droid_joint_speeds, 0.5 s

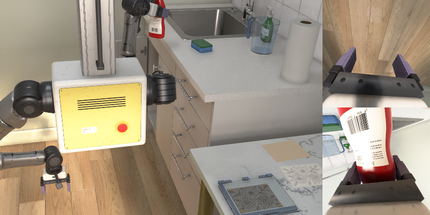R joints 68 -10 1 117 -67 -107 -7, 491 -326 905, 54 -78 -33, 82 57 0, 76. L joints 12 48 -77 123 22 -79 76, 190 190 215, 0 0 -100, 0 100 0, 94. Torso joints 56. Base. Camera -1235 107 1408, 84 -23 -49, -24 -97 4

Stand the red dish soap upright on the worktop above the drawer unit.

[0.08, 0.10, 0.29, 0.31, -0.61, 0.27, -0.39, 0.24, 0.00, -0.01, 0.00, -0.02, 0.00, 0.01, -0.01, 0.00, 0.005, 0.000, 0.000, 0.000]
